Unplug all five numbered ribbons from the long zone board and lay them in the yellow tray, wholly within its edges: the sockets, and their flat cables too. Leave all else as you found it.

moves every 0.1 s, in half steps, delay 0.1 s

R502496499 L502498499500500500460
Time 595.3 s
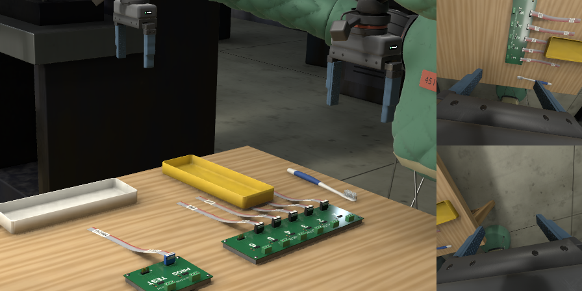C519 R458588648500600500440500580110e496550767 L562582535500600500440500580110e676544483

L497500497500494500460
L489504493500486500460
L481510490501478502460
L474514486501470502460
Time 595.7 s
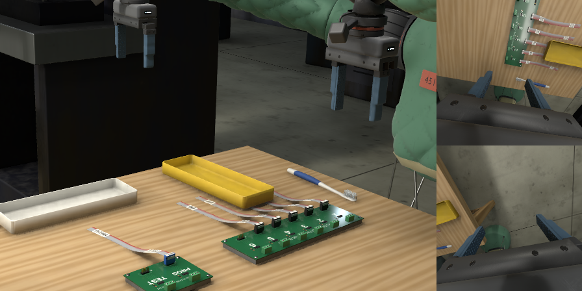C519 R458588648500600500440500580110e496550767 L560583534500600500435500576067e675544483

L469516486500466500500
R504496500 L467518485500464500500
L468518484498464501500e468498506
L468516484498464501500
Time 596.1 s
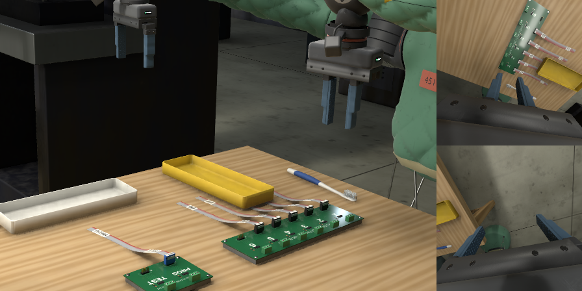C519 R458588648500600500440500580110e496550767 L553588530500600500418500557030e670544484

L468516484501462502500
L468518484501464502500
L470518483500464500500
L468520484500464500500
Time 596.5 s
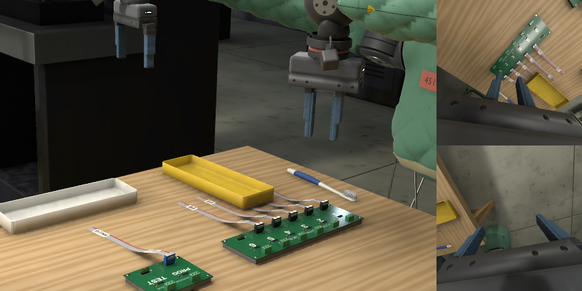C519 R458588648500600500440500580110e496550767 L545592527500600500405500532030e665544485

L469520486498464501500
L471520485498464501500e466504506
L471520485501464502500e464506507
L471520485501464502500e464508507
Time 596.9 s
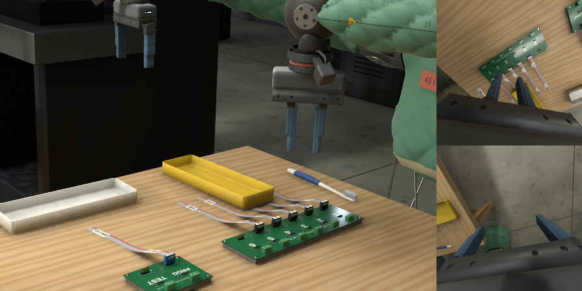C519 R458588648500600500440500580110e496550767 L538596524501600500400501505030e660545486

L471524485500462500500e464510507
L471522485498464501500e464510507
L471524485499464503500e464512507
L474526486501464502500e464514507
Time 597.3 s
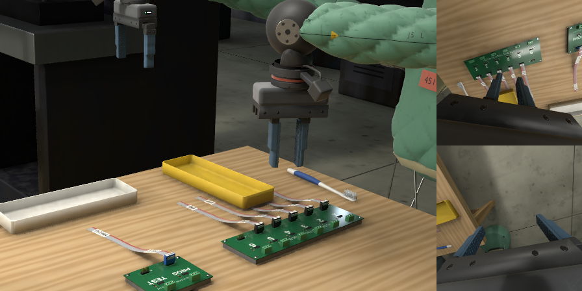C519 R458588648500600500440500580110e496550767 L531602520501600500402500478030e654545487

L476528488500462500500e462516508
L477528489500464500500e467512508
L479532489499464503500
L481534490499464503500
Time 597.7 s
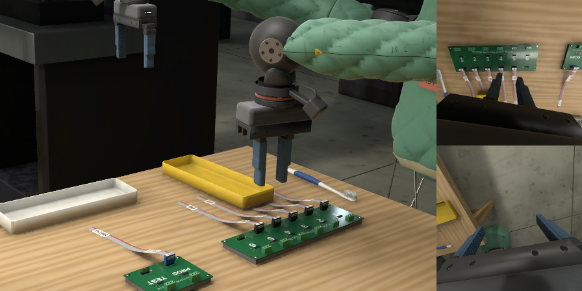C519 R458588648500600500440500580110e496550767 L525609518501600500412501452030e649547488

L486532492500470500500
L494528496500478500500
L499518498500488500500
L502508499500494500500
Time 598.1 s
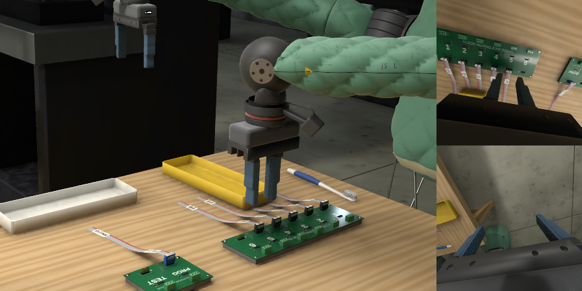C519 R458588648500600500440500580110e496550767 L523616516500600500424500435030e646549488

hold
hold
L502498499
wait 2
L504496499
hold
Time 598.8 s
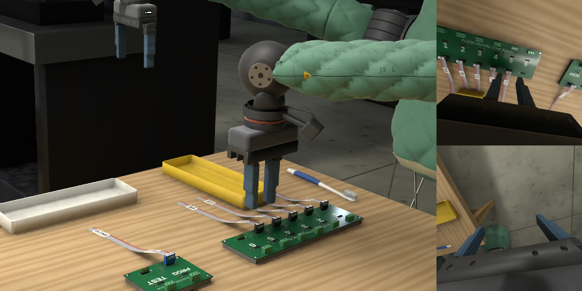C519 R458588648500600500440500580110e496550767 L522617516501600500425500434030e646550488

L504496500
L504496500
hold
L502500499
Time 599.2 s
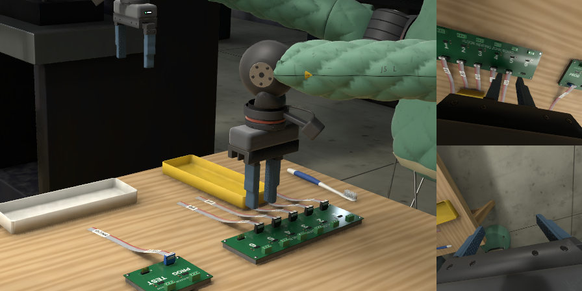C519 R458588648500600500440500580110e496550767 L523616516501600500425500434030e646550488

L502516499
L504530500
L504536500
L504534499e485518501
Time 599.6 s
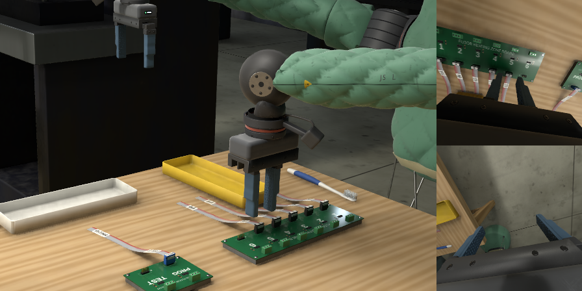C519 R458588648500600500440500580110e496550767 L523621516501600500425500434030e646552488

L502528499
L503518501
L503512501
L502504499
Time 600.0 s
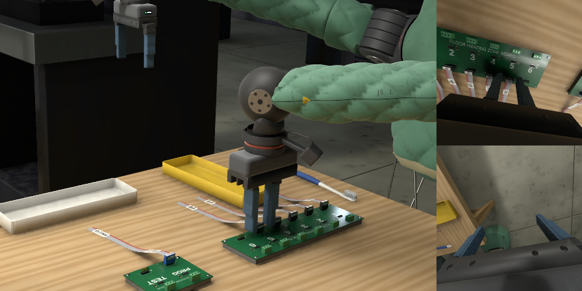C519 R458588648500600500440500580110e496550767 L523627516501600500425500434030e645554488

L502500499
hold
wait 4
L504496500
hold
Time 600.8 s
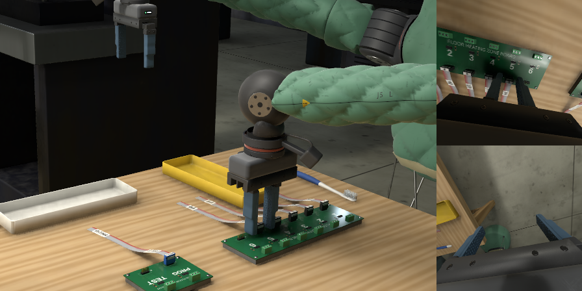C519 R458588648500600500440500580110e496550767 L523628516501600500425500434030e645555488

L502496499
hold
hold
L502496499501500502495
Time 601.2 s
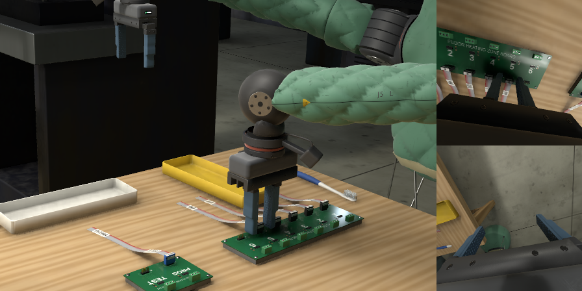C519 R458588648500600500440500580110e496550767 L523628516501600500425500434030e645555487

L502496499501500502470
hold
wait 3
L502492499
L502484499
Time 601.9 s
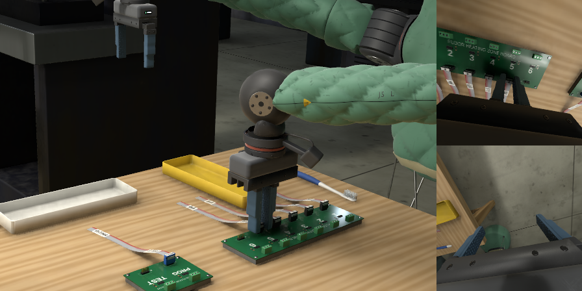C519 R458588648500600500440500580110e496550767 L523627516500600500425500434017e646555487

L502474499
L502462499
L502444499498506501500
L503436501500514500500e488478509
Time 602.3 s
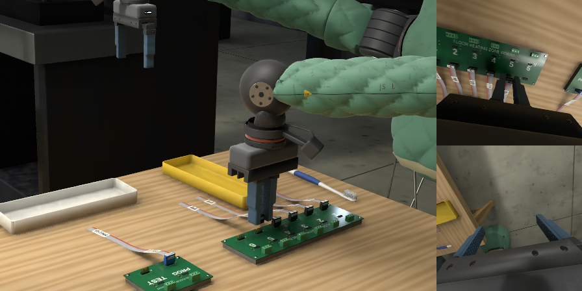C519 R458588648500600500440500580110e496550768 L523622516500600500424500435017e646553487

L500420506500524500500e487470511
L499404509500530500500e488466513
L499406513500534500500
L498416518500538500500
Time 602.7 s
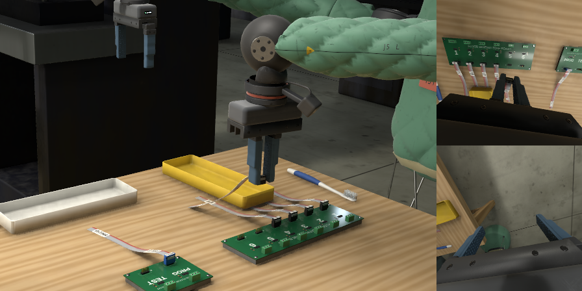C519 R458588648500600500440500580110e496550767 L522605518500600500413500450017e646546489

L497432520500538500500
L498442522500538500500
L496456523500538500500
L496466525500538500500e473492512
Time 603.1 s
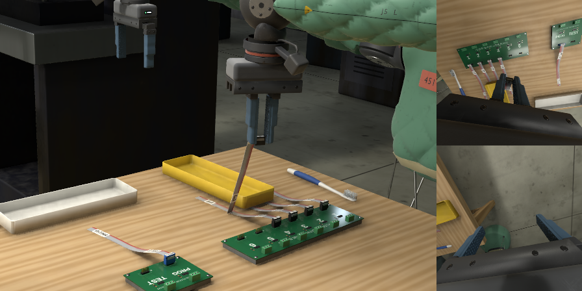C519 R458588648500600500440500580110e496550767 L521591522500600500403500477017e645541491

L496476525500540500500e473496512
L496480525500540500500e474502510
L496484525500540500500e473508508
L496486525500538500500e473508508
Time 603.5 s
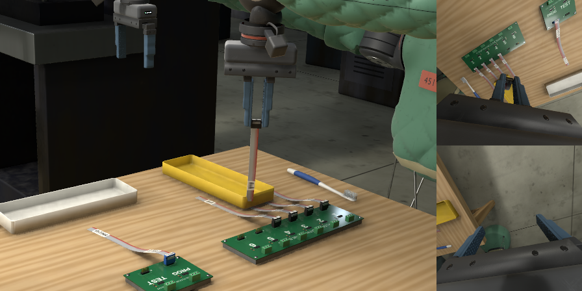C519 R458588648500600500440500580110e496550767 L519586528500600500400500506017e642539493

L496490525500538500500e474506510
L496490523502538499500
L498490522500538500500
L498492522500538500500
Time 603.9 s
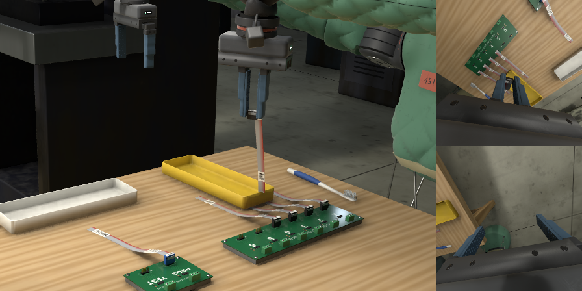C519 R458588648500600500440500580110e496550767 L518584533500600500406500535017e639539494

L496492523500538500500
L496492525500538500500
L496492525500538500500e476506509
L498492522500538500500e476506509
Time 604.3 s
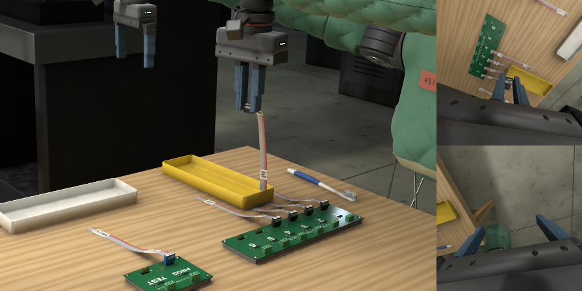C519 R458588648500600500440500580110e496550767 L517583538500600500420500560017e636541495

L498492522500540500500e476508509
L496496523500538500500e474512510
L496496523501538502500e474510510
L496494523501538502500
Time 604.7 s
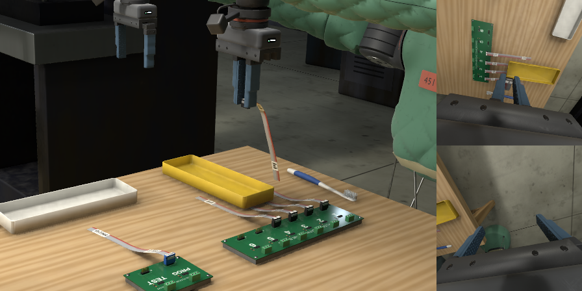C519 R458588648500600500440500580110e496550767 L515583543500600500440500580017e633541496

L496494525500540500500
L496496525500540500500
L498496522500538500500
L498496522500538500500
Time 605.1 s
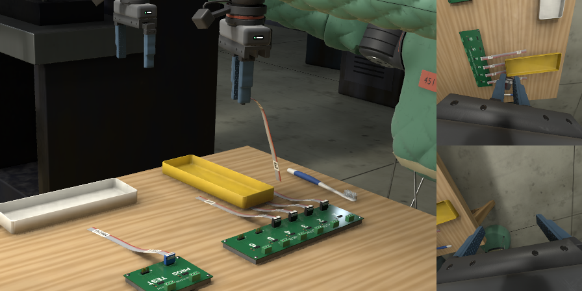C519 R458588648500600500440500580110e496550767 L514582548500600500467500594017e630542497

L498496524500540500500
L496496525500540500500e473508512
L496496523500538500500e474508512
L496496523500538500500e474510512
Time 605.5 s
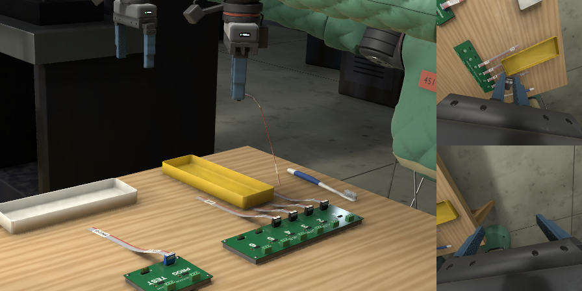C519 R458588648500600500440500580110e496550767 L512582553500600500496500600017e626543499

L498498522500538500500e474512512
L498496524500538500500e474512512
L496496525500538500500e473514512
L496496523500540500500e473514512
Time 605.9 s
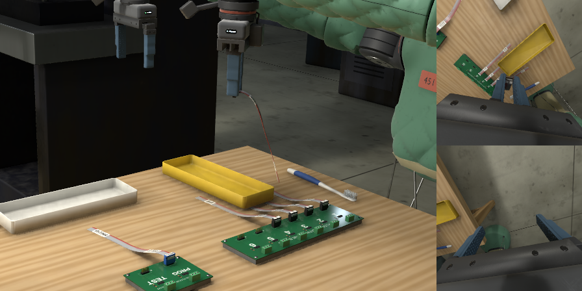C519 R458588648500600500440500580110e496550767 L511582558500600500524500597017e623544500

L496498523500540500500e474512512
L498496522500538500500
L498496524500538500500
L498498522500538500500
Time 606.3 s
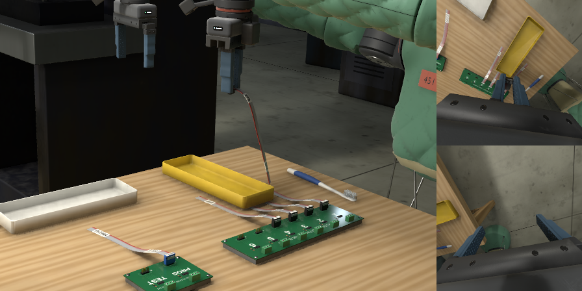C519 R458588648500600500440500580110e496550767 L510582563500600500551500586017e619545502

L497498520500536500500
L498498518500532500500
L499498515501524502500
L500498511501516502500
